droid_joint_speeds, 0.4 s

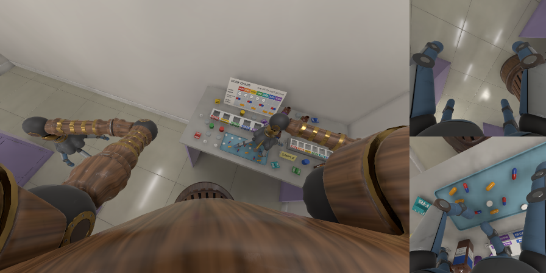R joints 89 71 -124 130 53 -79 54, 400 -364 34, -1 0 -100, 100 -4 -1, 26, tips 0 -23 163, 144 0 159, 0 23 163, -144 0 159. L joints -7 48 87 105 -49 -102 42, 437 651 71, 0 0 -100, 69 -73 0, 195, tips 0 110 179, 110 0 179, 0 -110 179, -110 0 179. Torso joints 416. Camera 98 -6 839, 44 -3 -90, -8 -100 0

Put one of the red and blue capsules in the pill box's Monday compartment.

[-0.01, -0.08, -0.10, -0.12, -0.10, 0.08, -0.03, 0.87, 0.000, 0.000, 0.000, 0.000, 0.000, 0.000, 0.000, 0.000, 0.000, 0.000, 0.000, 0.000, 0.00, 0.00, 0.00, 0.00, 0.00, 0.00, 0.00, 0.00, 0.000, 0.000, 0.000, 0.000, 0.000, 0.000, 0.000, 0.000, 0.000, 0.000, 0.000, 0.000, 0.000]
